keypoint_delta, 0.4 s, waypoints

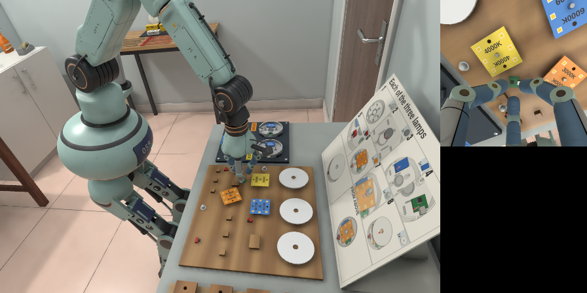R -17 574 608, 0 100 1, -94 0 -35, 18, tips 0 -17 147, 14 9 147, -15 8 147. Base. Camera 617, -9 61 79, 99 14 0

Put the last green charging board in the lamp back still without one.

R500522501500500498498499502i500500500m500500500
